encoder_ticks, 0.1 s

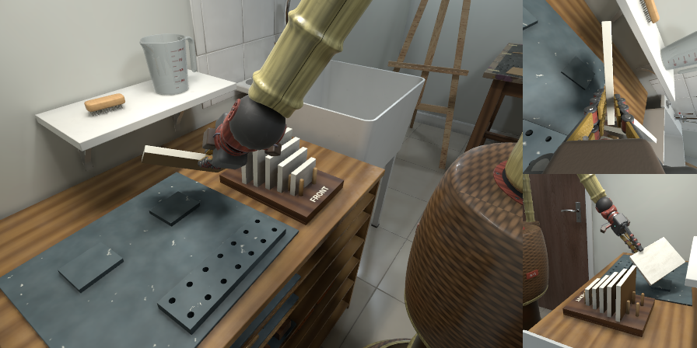R joints -44 -2 76 74 -96 40 74, 586 285 930, 77 -15 -62, 48 -52 71, 15. Torso joints 264. Base. Camera 42 613 1310, 62 -55 -56, -67 -75 -1
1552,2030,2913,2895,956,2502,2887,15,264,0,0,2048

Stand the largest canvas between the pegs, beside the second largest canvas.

1535,2032,2866,2906,1111,2531,2907,8,264,0,0,2048
